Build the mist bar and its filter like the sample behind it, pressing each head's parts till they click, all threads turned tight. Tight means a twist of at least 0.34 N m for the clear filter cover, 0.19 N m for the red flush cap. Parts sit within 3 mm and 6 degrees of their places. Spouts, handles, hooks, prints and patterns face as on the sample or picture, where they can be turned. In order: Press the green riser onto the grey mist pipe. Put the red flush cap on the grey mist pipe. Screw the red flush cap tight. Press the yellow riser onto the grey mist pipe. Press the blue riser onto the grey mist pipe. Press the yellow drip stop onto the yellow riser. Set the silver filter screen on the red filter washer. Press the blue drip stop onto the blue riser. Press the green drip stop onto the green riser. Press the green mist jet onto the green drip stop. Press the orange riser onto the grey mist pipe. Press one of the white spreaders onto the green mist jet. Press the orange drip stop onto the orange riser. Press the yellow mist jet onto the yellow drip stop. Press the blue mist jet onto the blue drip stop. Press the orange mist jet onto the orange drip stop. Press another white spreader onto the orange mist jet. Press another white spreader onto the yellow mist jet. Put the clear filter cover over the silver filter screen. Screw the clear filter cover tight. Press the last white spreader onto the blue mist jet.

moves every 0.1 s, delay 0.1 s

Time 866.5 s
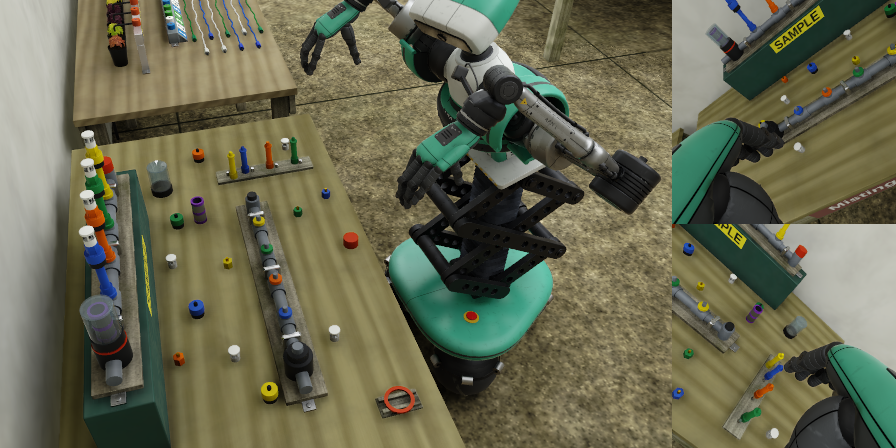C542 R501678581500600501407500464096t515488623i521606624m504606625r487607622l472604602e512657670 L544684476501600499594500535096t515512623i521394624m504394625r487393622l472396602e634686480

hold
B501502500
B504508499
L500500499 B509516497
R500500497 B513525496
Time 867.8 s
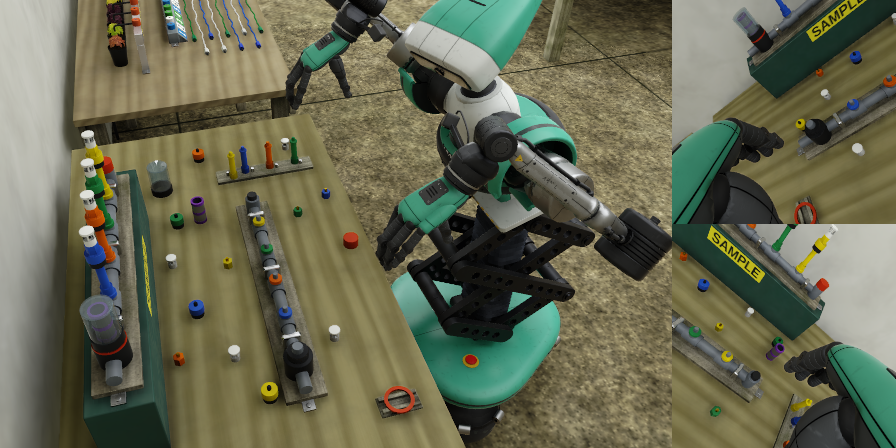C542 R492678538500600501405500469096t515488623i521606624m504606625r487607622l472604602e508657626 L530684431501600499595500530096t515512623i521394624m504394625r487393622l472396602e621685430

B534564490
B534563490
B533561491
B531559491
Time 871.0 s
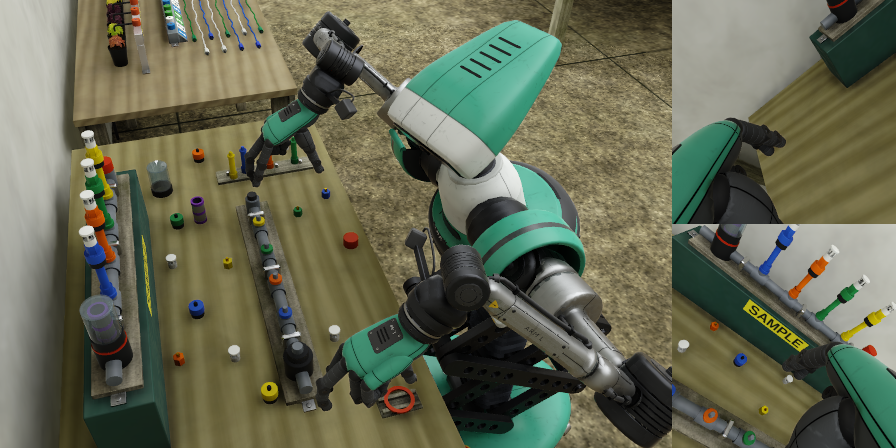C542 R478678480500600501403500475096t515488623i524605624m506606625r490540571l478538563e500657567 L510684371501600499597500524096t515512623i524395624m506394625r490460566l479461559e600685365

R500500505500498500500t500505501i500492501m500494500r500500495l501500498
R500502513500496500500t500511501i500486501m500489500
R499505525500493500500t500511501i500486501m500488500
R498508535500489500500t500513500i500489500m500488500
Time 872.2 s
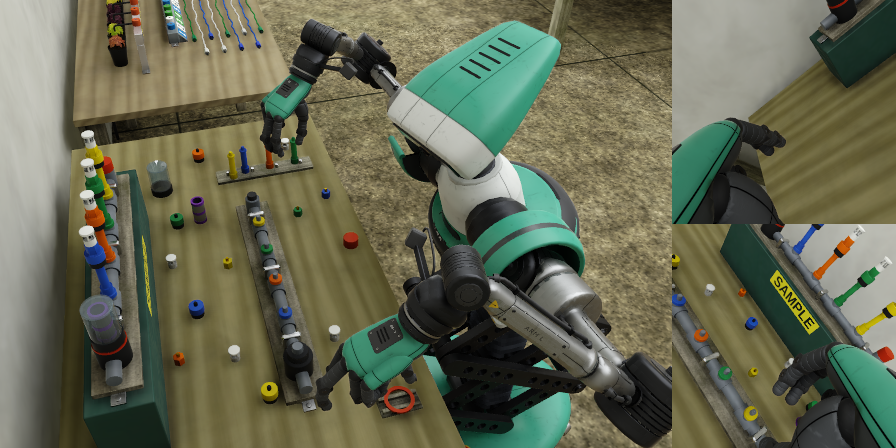C542 R477693524499600499427498432039t515519624i524573626m506573625r490540566l479539560e521687606 L510684371501600499597500524096t515512623i524395624m506394625r490460566l479461559e600685365

R497523553500483501500t501510499i499494499m500494499r500501498l500501498
R497524552501483500500t500501500i500499500m500499500r500501500l500501500
R497524552501483500500t500501500i500501500
R497524551500483500500r500500501l500500501e526516505
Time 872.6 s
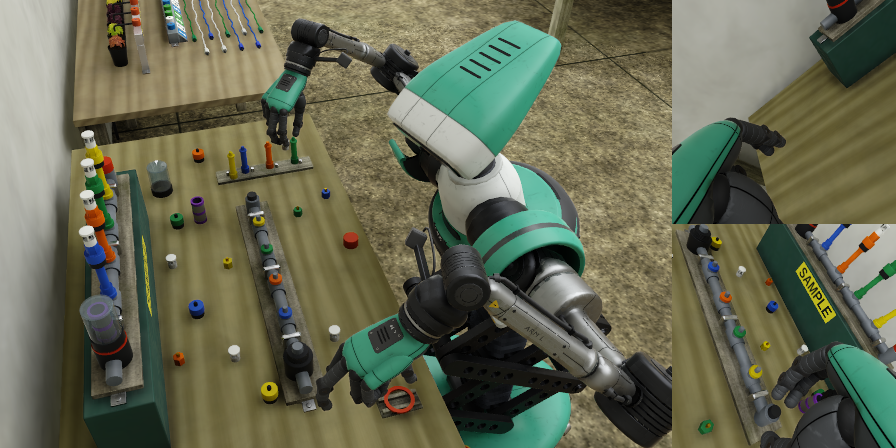C542 R476703549499600498448498414032t515523624i524570625m506570625r490541566l479540559e543699615 L510684371501600499597500524096t515512623i524395624m506394625r490460566l479461559e600685365

R498525551500484500500e521514503
R497526550500484500500e516511502
R497527550500484501500e512506501
R498528548500484500500e507504501
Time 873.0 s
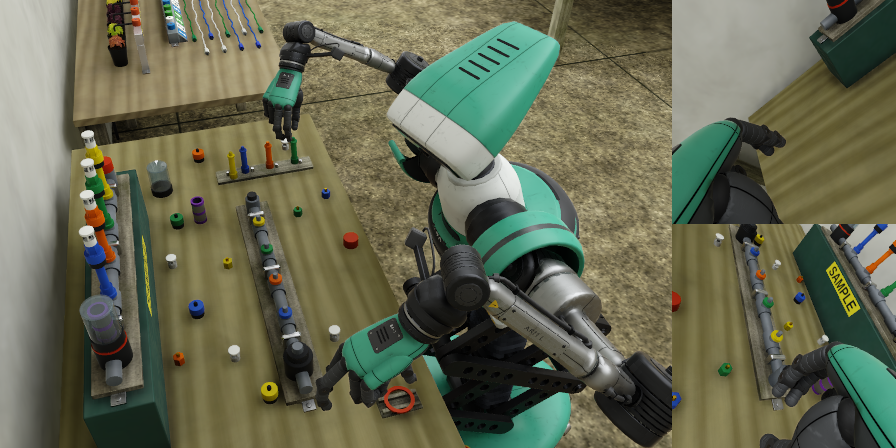C542 R475713567499600497467497406034t515522624i524572626m506571625r490540566l478539560e549704615 L510684371501600499597500524096t515512623i524395624m506394625r490460566l479461559e600685365

R498525543501485500500e502502501
R498522537501488500500e499500501
R498518528501491500500e498499501
R499513520501493500500e498499501
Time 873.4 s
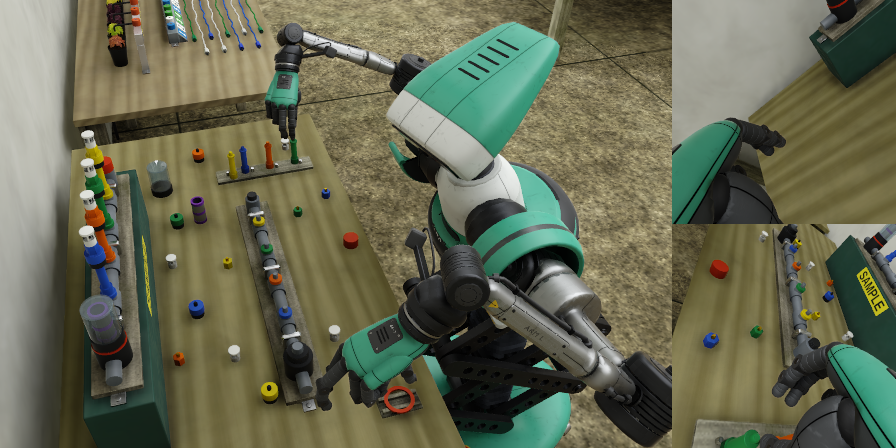C542 R475723584500600496485496401034t515522624i524572626m506571625r490540566l478539560e551705615 L510684371501600499597500524096t515512623i524395624m506394625r490460566l479461559e600685365

R500508511e498499501
R500503505500498500500e499500500
Re500500500
hold
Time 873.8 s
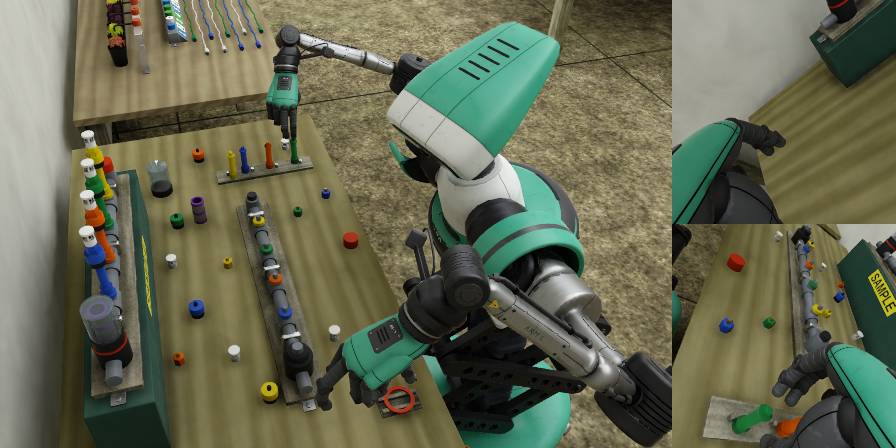C542 R475726589500600496491496400034t515522624i524572626m506571625r490540566l478539560e551705615 L510684371501600499597500524096t515512623i524395624m506394625r490460566l479461559e600685365

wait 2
R501497497
R503495495
R503495495
R503496496
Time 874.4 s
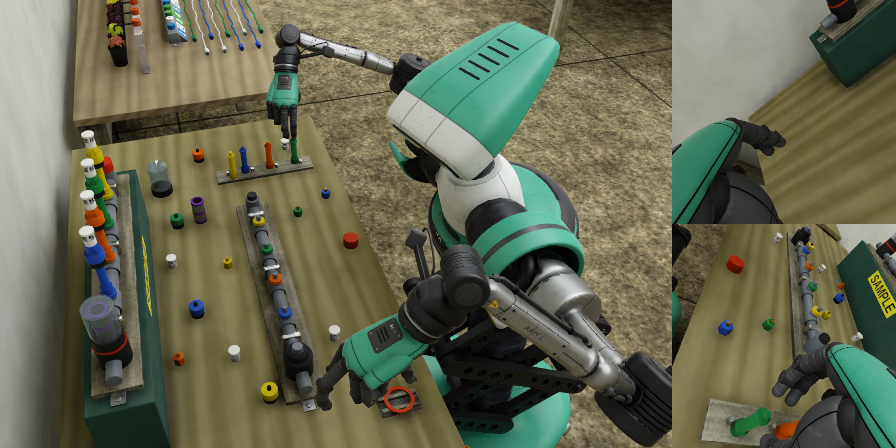C542 R475725588500600496491496400034t515522624i524572626m506571625r490540566l478539560e551705615 L510684371501600499597500524096t515512623i524395624m506394625r490460566l479461559e600685365

hold
R501498499
R500499500
hold
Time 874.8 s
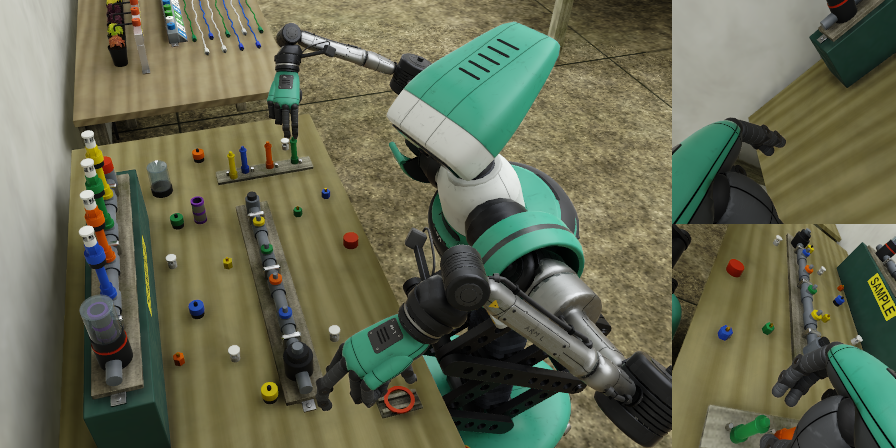C542 R476724587500600496491496400034t515522624i524572626m506571625r490540566l478539560e551705615 L510684371501600499597500524096t515512623i524395624m506394625r490460566l479461559e600685365

hold
hold
R500510499t500505500i500494500m500495500
R499520498501500500500
R499526499i500494500m500495500
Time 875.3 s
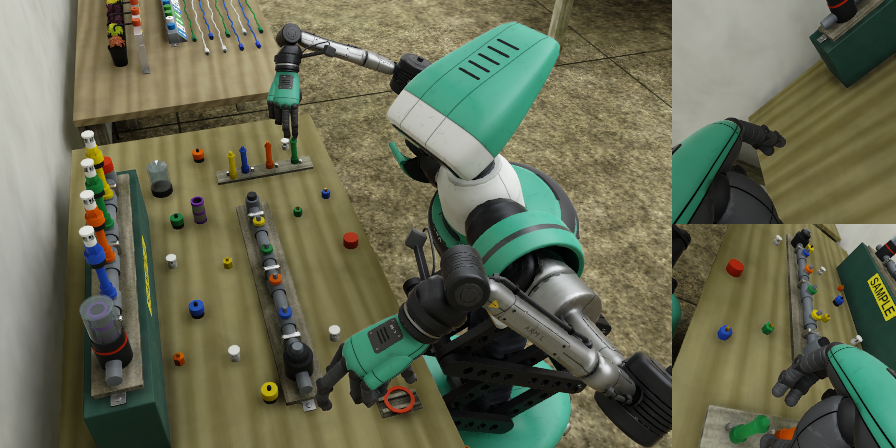C542 R476725586500600496491496400033t515523624i524571626m506571625r490540566l478539560e552705615 L510684371501600499597500524096t515512623i524395624m506394625r490460566l479461559e600685365

R500525499t500504500i500494500m500495500
R500519500t500504500i500494500m500495500e504505500 Le500499500
R500512500i500494500m500495500
R500505500t499504500i500494500m500495500
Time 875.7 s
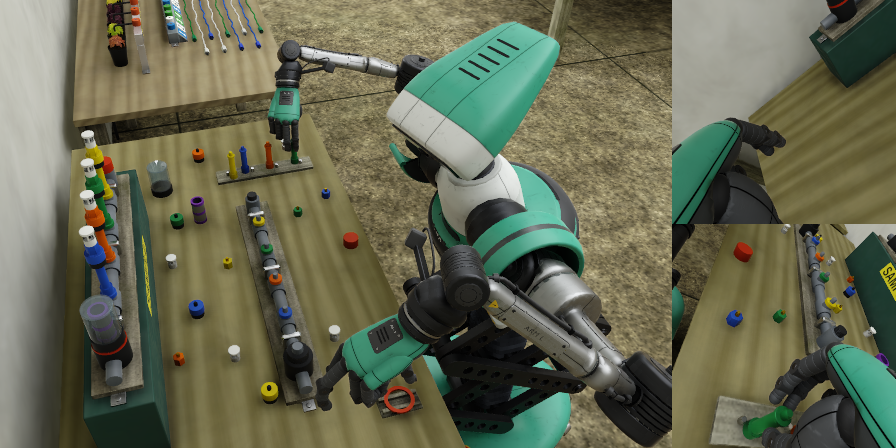C542 R476736586501600497491497400019t516529624i524563626m506564625r490540566l478539560e554706615 L510684371501600499597499524096t515512623i524395624m506394625r490460566l479461559e600685365

Rt499504500i500494500m500495500
Rt500504500i500494500m500495500
Rt500504500i500493500m500495500
Rt500499500i500498499m500495500
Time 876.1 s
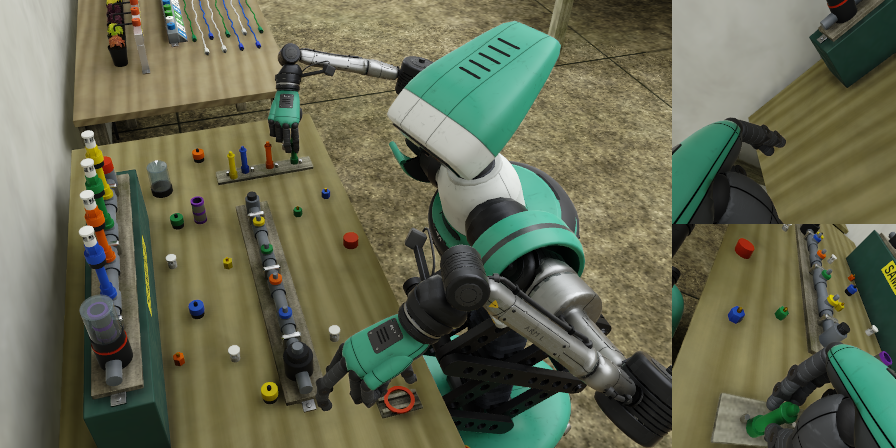C542 R475737586500600497491497400010t515532624i524556626m506558626r490540566l478539560e554706615 L510684371501600499597500524096t515512623i524395624m506394625r490460566l479461559e600685365

Rm500494500
Rt501507498i499495498m500498498
Rt502516496i498492498m500497497r500500497l501500498
R500499500t502518495i498491498m500497497
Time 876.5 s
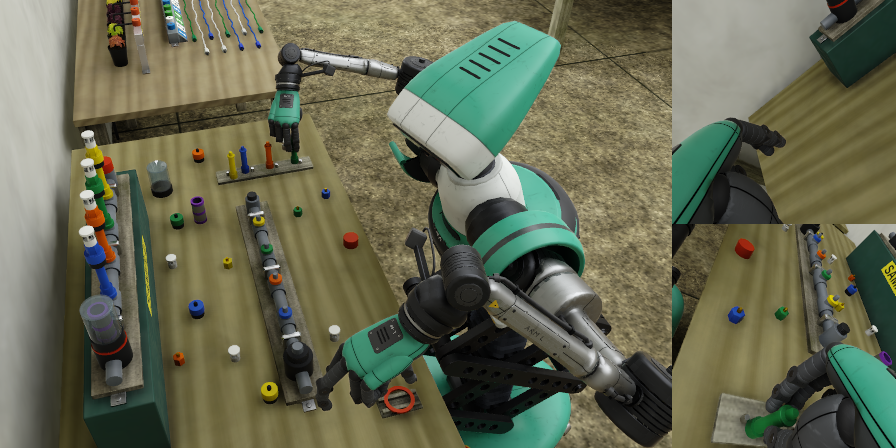C542 R476737586500600497491497400008t515531625i524554625m506553626r490540566l478539560e554706615 L510684371501600499597500524096t515512623i524395624m506394625r490460566l479461559e600685365

R500491498500499500500m500495497r500500497l501500497
R500483495t502514495r500500497l501500497
R498478485500497501500r500500497
R497478473500495500500r500500497l500500498
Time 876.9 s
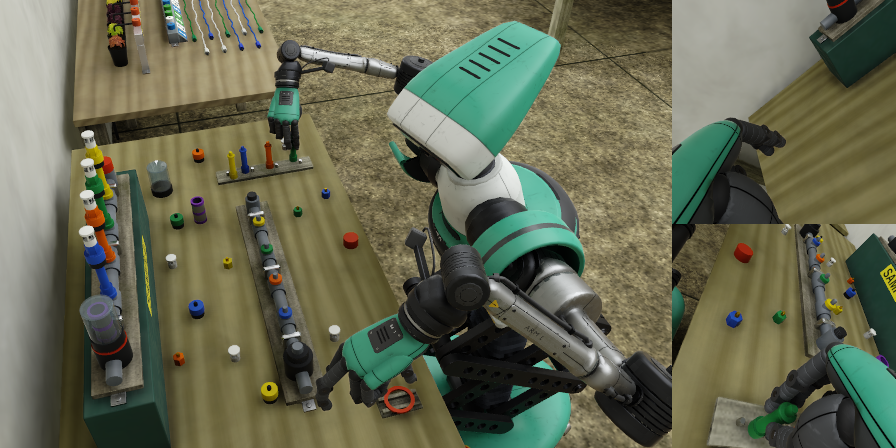C542 R475733585500600497492497400005t514534624i525553626m506555625r490540563l479540557e553706615 L510684371501600499597500524096t515512623i524395624m506394625r490460566l479461559e600685365

R496480461500494500500r500500497l500500498
R495483453500493500500
R495485449500492501500r500501497l500501498
R495486448500492501500t503515495m499494497l500501498
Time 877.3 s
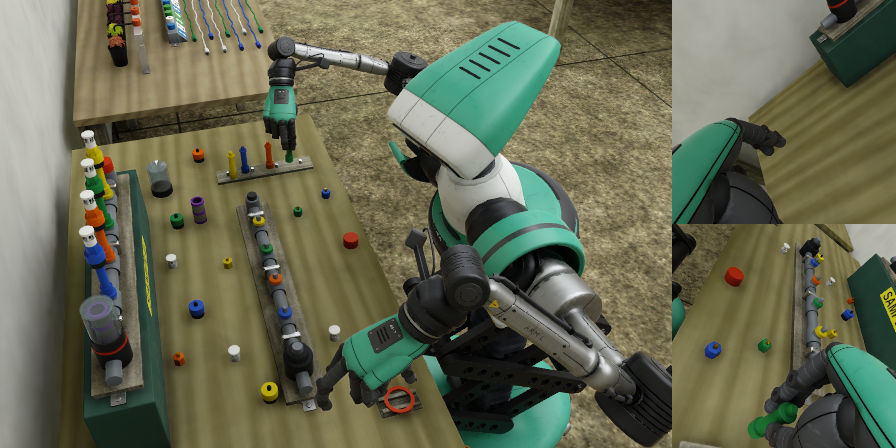C542 R474725570500600497500497400005t514534624i525553626m506555625r490540559l479540554e546703615 L510684371501600499597500524096t515512623i524395624m506394625r490460566l479461559e600685365

R495487448500492500500t503517495i497490496m499493497r500501498
R495488448500491500500t503519494i497489496r500501498l500501498
R494489448500491500500m500492496
R495490448499492501500r500501499l500501499e464484485
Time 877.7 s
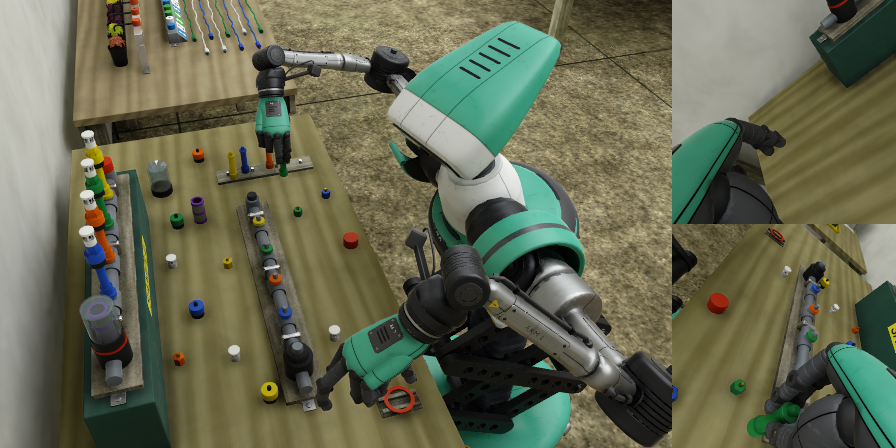C542 R471720549500600498513498401004t515535624i525553626m506555625r490541557l478541552e532697612 L510684371501600499597500524096t515512623i524395624m506394625r490460566l479461559e600685365

R495492448499492501500i496489495r499502499e465483483
R495493447500492501500e464482479
R494495447500491501500e463482476
R494496447500491501500e464484472
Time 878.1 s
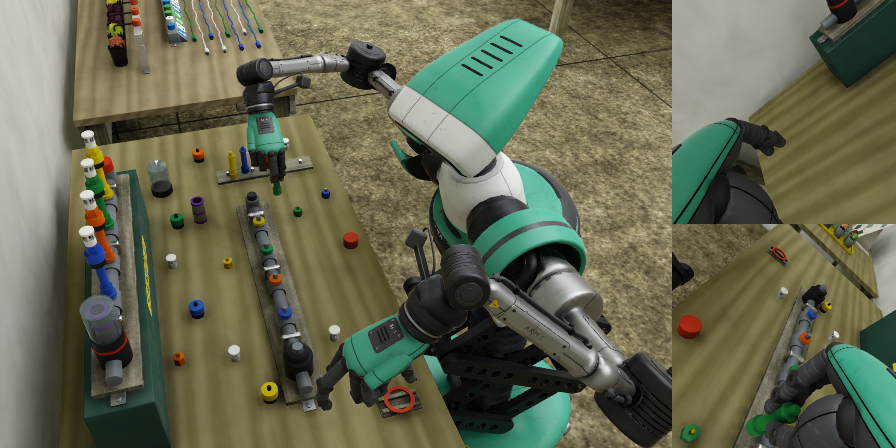C542 R468716524500600499526499404004t515535624i524553626m506555625r490543556l478542551e513688602 L510684371501600499597500524096t515512623i524395624m506394625r490460566l479461559e600686365

R495497449499492500500e466486470
R495498451499493500500e470488468
R496501458499493501500e475490471
R497505466500494501500
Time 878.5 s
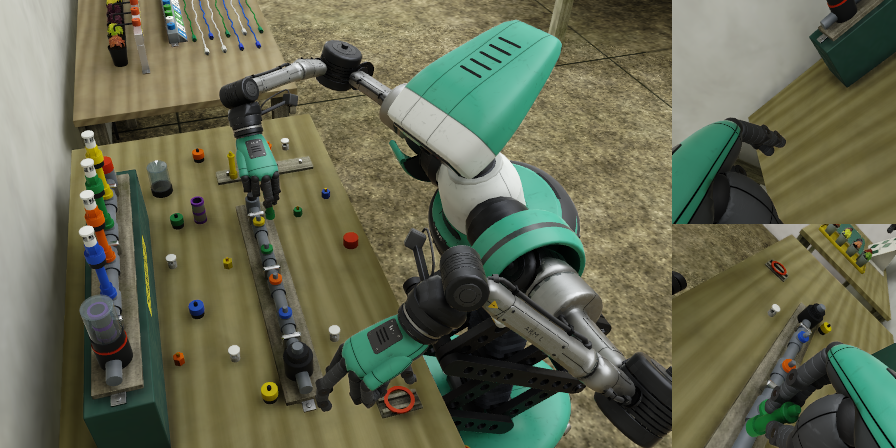C542 R465715503500600499538499407004t515535624i524553626m506555625r490543556l478542551e500683589 L510684371501600499597500524096t515512623i524395624m506394625r490460566l479461559e600685365

R498509477
R498509486499498501500
R499506494
hold
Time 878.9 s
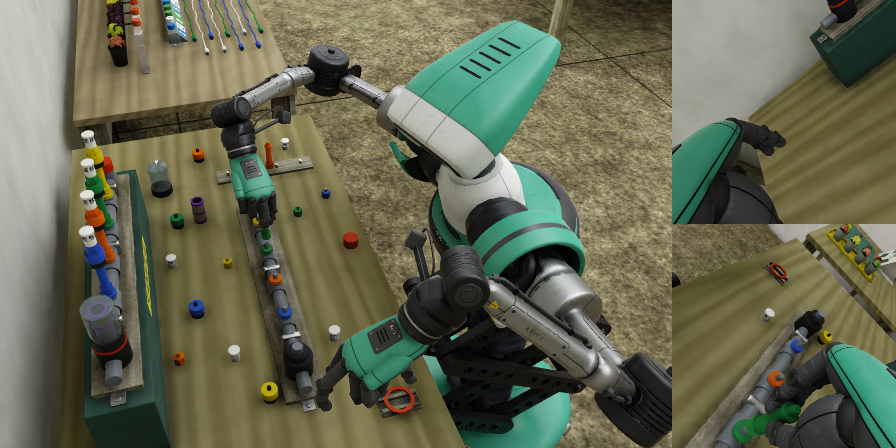C542 R465719494499600499542499409004t515535624i524553626m506555625r490543556l478542551e496683584 L510684371501600499597500524096t515512623i524395624m506394625r490460566l479461559e600685365

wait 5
R500499501
hold
hold
hold
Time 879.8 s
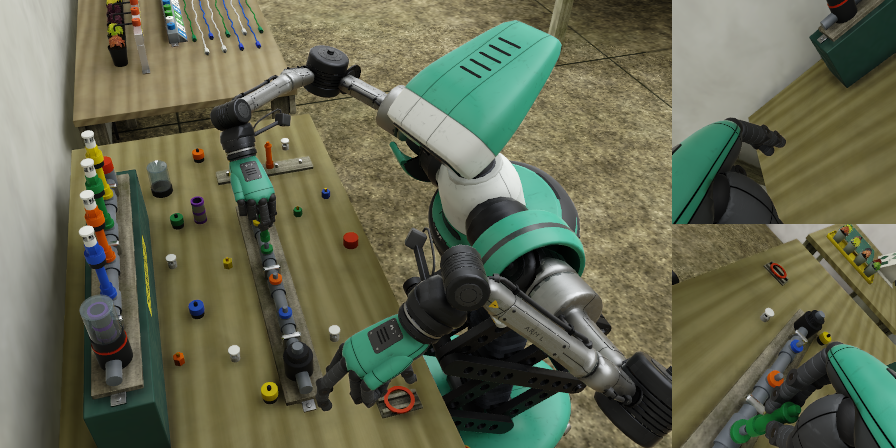C542 R464719494499600498542499409004t515535624i524553626m506555625r490543556l478542551e496683584 L510684371501600499597500524096t515512623i524395624m506394625r490460566l479461559e600685365

R501505502499500499500
R501509504498500498500
R500511503
R500509501
R500509500
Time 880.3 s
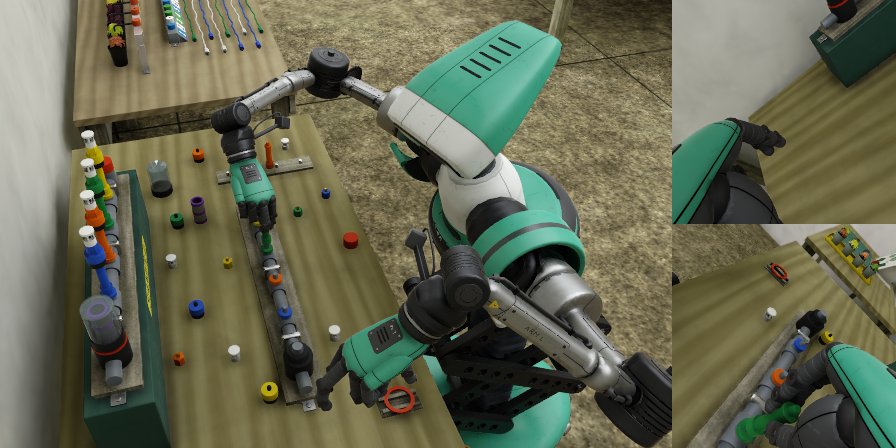C542 R464722495501600496542496409004t515535624i524553626m506555625r490543556l478542551e497685585 L510684371501600499597500524096t515512623i524395624m506394625r490460566l479461559e600685365

R500511500
R500511500
hold
R499511500
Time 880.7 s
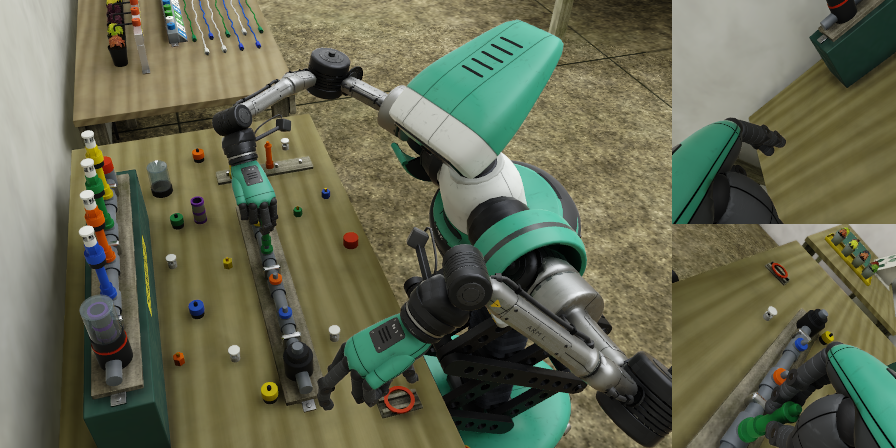C542 R465723495500600496542496409004t515535624i524553626m506555625r490543556l478542551e497686586 L510683371500600499597500524096t515512623i524395624m506394625r490460566l479461559e600685365

hold
R499510500
R499505501
R499499500
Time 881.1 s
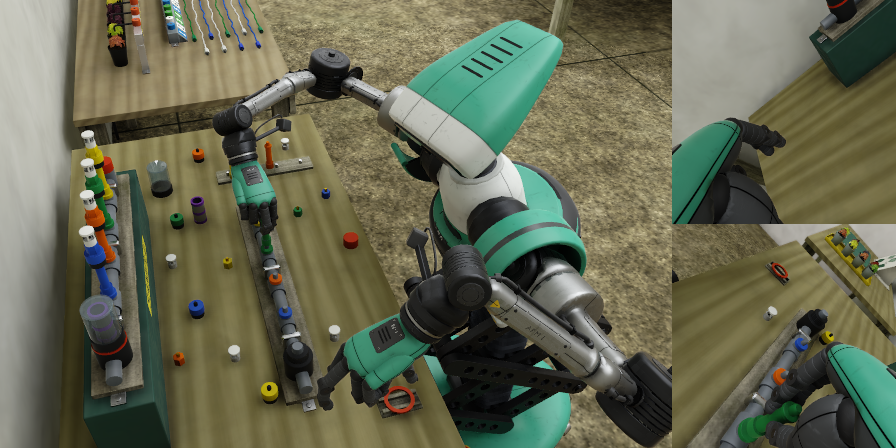C542 R465723495500600496542496409004t515535624i524553626m506555624r490543556l478542551e497686586 L510684371500600499597500524096t515512623i524395624m506394625r490460566l479461559e600685365

R499494500
R500490500e500493498
R501490500
hold
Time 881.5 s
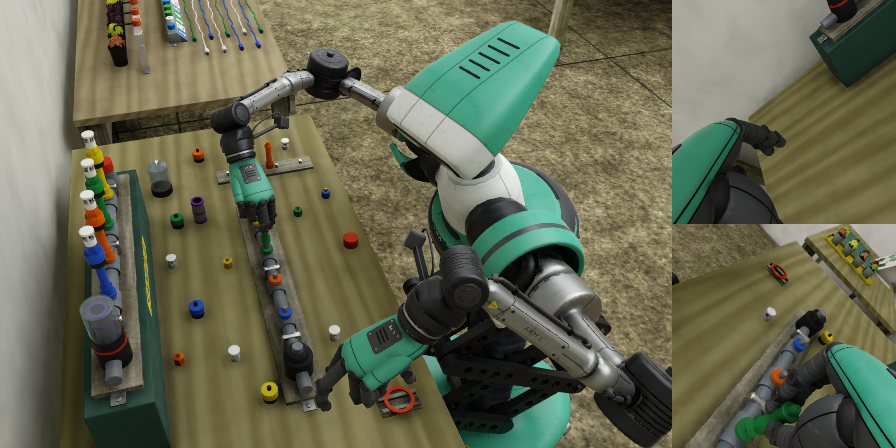C542 R464721495501600496542496409004t515535624i524553626m506555625r490543556l478542551e497685585 L510684371501600499597499524096t515512623i524395624m506394625r490460566l479461559e600685365

hold
hold
hold
hold
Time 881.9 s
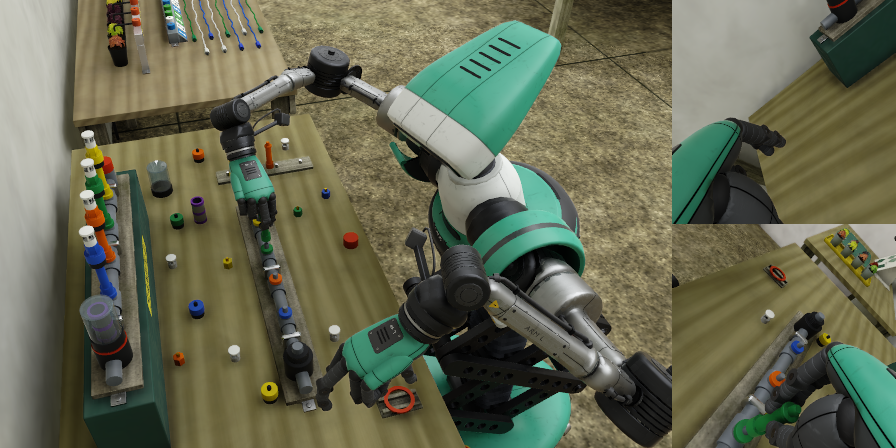C542 R464719495500600496542496409004t515535624i524553626m506555625r490543556l478542551e497684585 L510684371501600499597500524096t515512623i524395624m506394625r490460566l479461559e600685365

R501504500
R500508501499500500500
R500509501
R500508500
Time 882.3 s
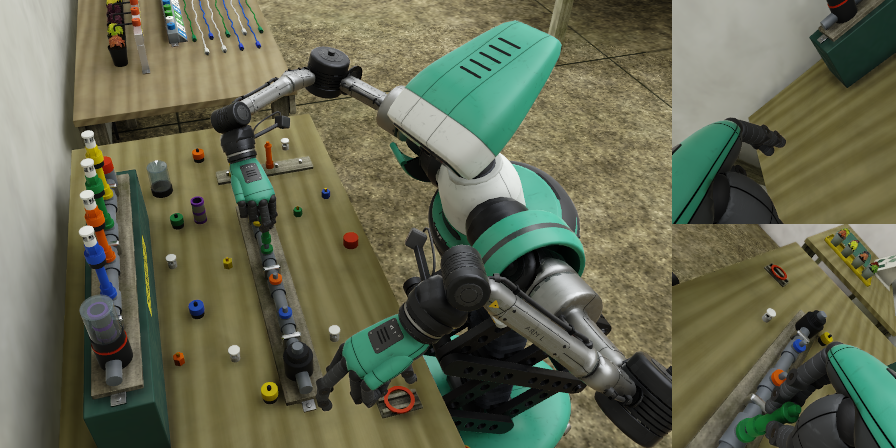C542 R464722495501600496542496410004t515535624i524553626m506555625r490543556l478542551e497685586 L510684371501600499597500524096t515512623i524395624m506394625r490460566l479461559e600685365

R500509500
R500511500
R500512500
hold
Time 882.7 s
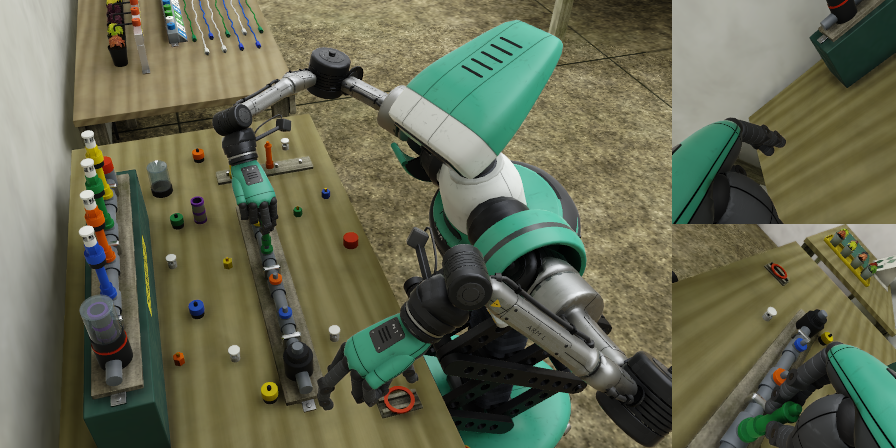C542 R465723495500600495542495409004t515535624i524553626m506555624r490543556l478542551e497686586 L510683371500600499597500524096t515512623i524395624m506394625r490460566l479461559e600685365

hold
R499502500
R500490501
R501485501
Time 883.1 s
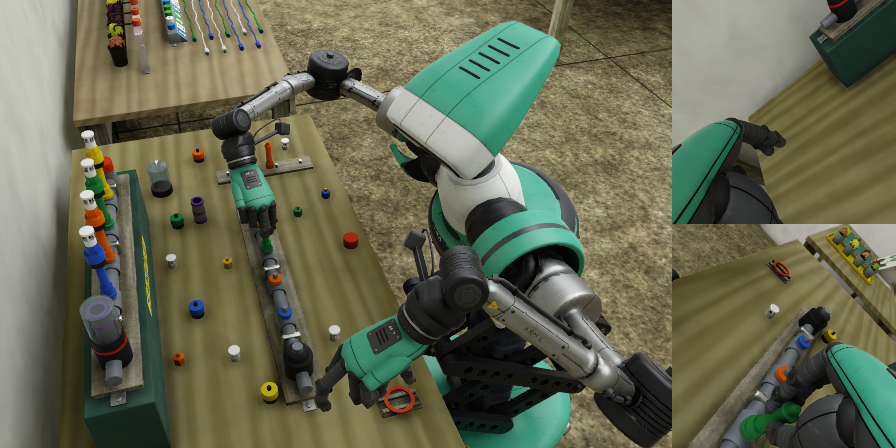C542 R464724495501600496542496410004t515535624i524553626m506555625r490543556l478542551e497686586 L509684371501600499597499524096t515512623i524395624m506394625r490460566l479461559e600685365

R501485501
R500491500
hold
hold
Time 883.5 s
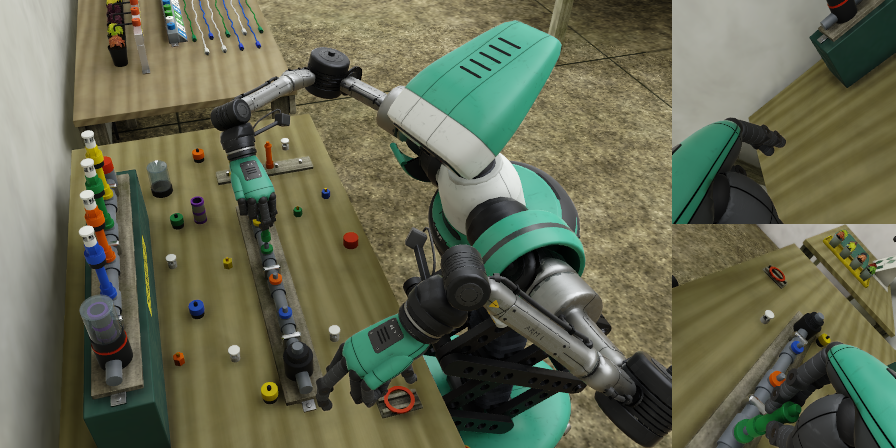C542 R464720495500600495542496409004t515535624i524553626m506555625r490543556l478542551e497685585 L510684371501600499597500524096t515512623i524395624m506394625r490460566l479461559e600685365

hold
R500503501501500499500
R500506501
R500508501501500499500e500500500
R500509500e501499501
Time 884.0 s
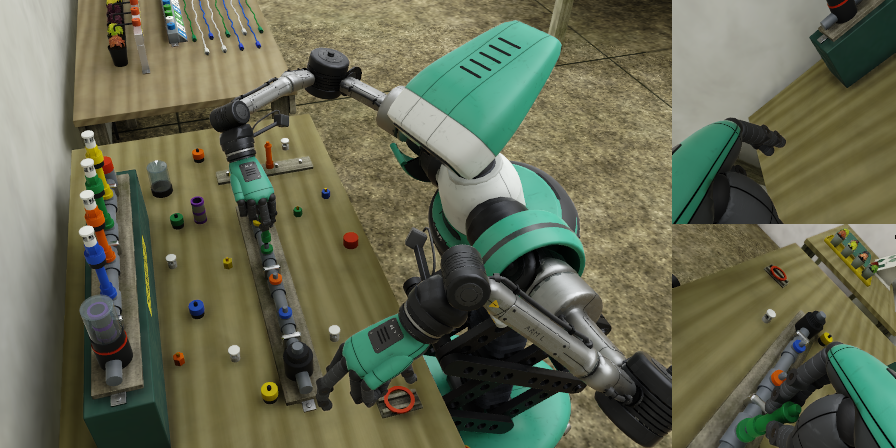C542 R464721495501600496542496409004t515535624i524553626m506555625r490543556l478542551e497685585 L510684371501600499597500524096t515512623i524395624m506394625r490460566l479461559e600685365

R501509500
R501511500
R500511500
R499511500
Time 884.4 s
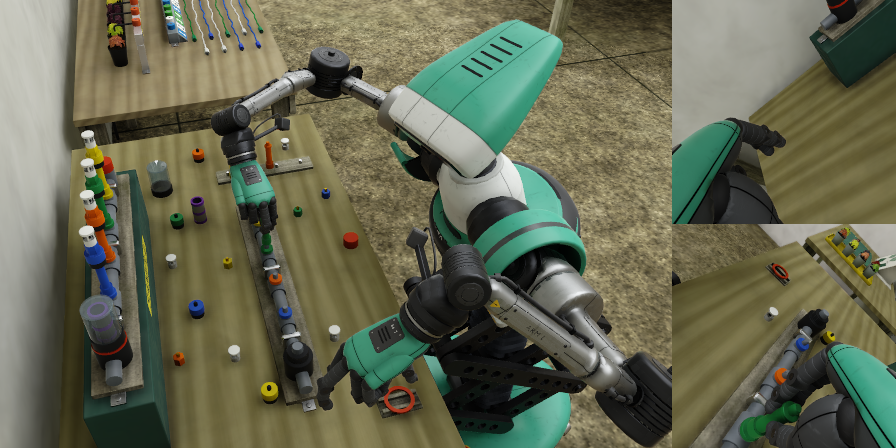C542 R465723496501600496542496409004t515535624i524553626m506555625r490543556l478542551e497685586 L510683371500600499597500524096t515512623i524395624m506394625r490460566l479461559e600685365

hold
hold
R500505500
R500499500
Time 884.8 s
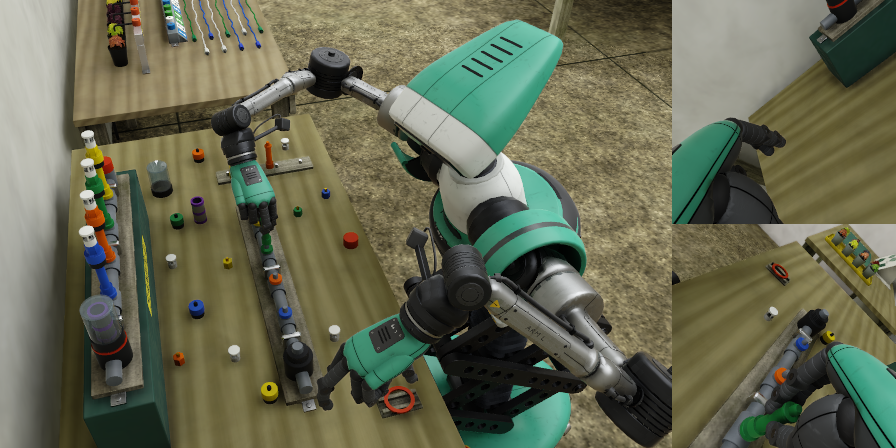C542 R465723496501600496542496409004t515535624i524553626m506555624r490543556l478542551e497685586 L510684371500600499597500524096t515512623i524395624m506394625r490460566l479461559e600685365

R499494500
R500490500
R501490500
hold
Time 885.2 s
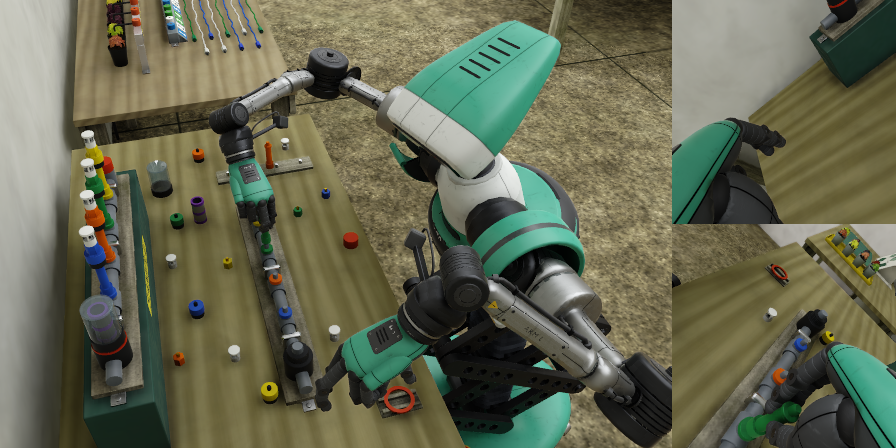C542 R464721496502600497542496409004t515535624i524553626m506555625r490543556l478542551e497685585 L510684371501600499597500524096t515512623i524395624m506394625r490460566l479461559e600685365

hold
hold
hold
hold
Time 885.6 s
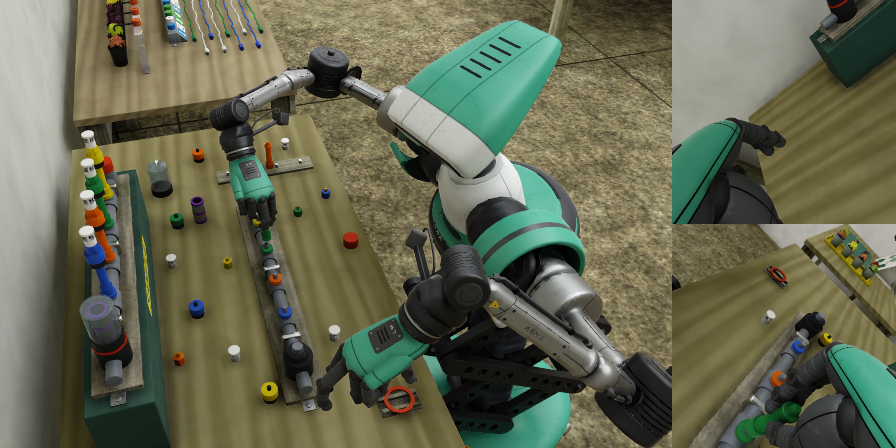C542 R465720496502600497542496409004t515535624i524553626m506555625r490543556l478542551e497684585 L510684371501600499597500524096t515512623i524395624m506394625r490460566l479461559e600685365

R499503499499500500500
R498505498498500500500
R498505499498500500500
R499505500
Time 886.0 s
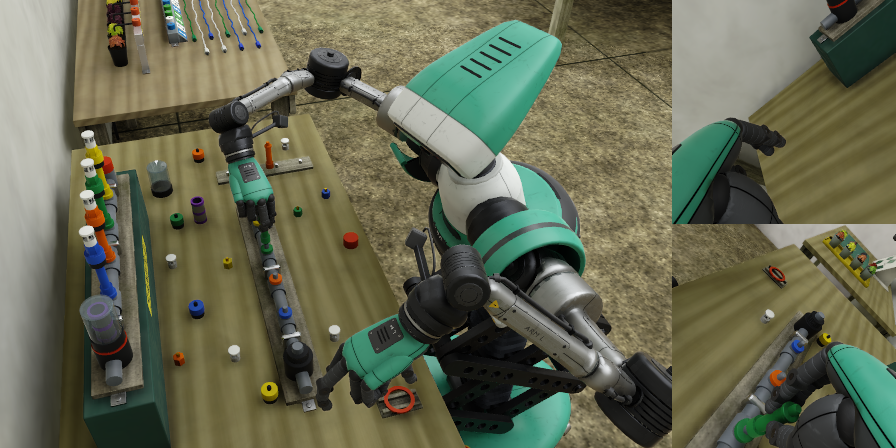C542 R464721495502600495542495410004t515535624i524553626m506555625r490543556l478542551e496685585 L510684371501600499597500524096t515512623i524395624m506394625r490460566l479461559e600685365

R500506500
R501507500
R500508500m499489495
R500512501
